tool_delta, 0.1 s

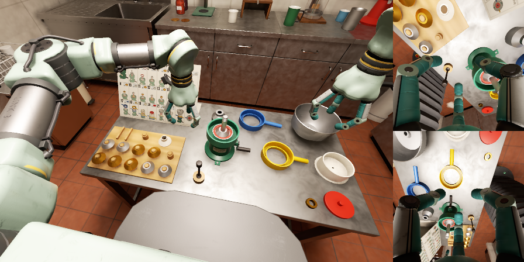R 383 341 336, 0 100 0, -61 0 -79, 53, tips 0 -35 147, 30 17 146, -30 18 147. L -41 425 414, 1 100 1, 28 -1 96, 66, tips 0 41 147, 36 -20 147, -35 -20 147. Base. Head 11 50. Camera 1410, 0 77 64, 100 0 0

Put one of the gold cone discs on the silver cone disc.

R500500500500500500501t500500500i500500500m499500500 L561474525500501513501t500500500i500500500m500500500 B500500500
